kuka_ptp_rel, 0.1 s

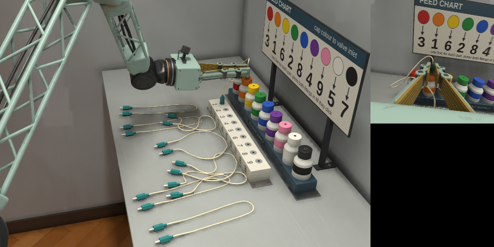R joints 34 51 104 -119 71 -23, 673 -768 1004, 0 -99 -10, -100 0 0, 13. Torso joints 37. Base. Camera -559 -277 1630, 82 -19 -54, -24 -97 -1

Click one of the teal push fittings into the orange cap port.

PTP_REL {A1 0.00, A2 0.10, A3 0.00, A4 -0.03, A5 0.04, A6 0.10}
GRIP(0.0)
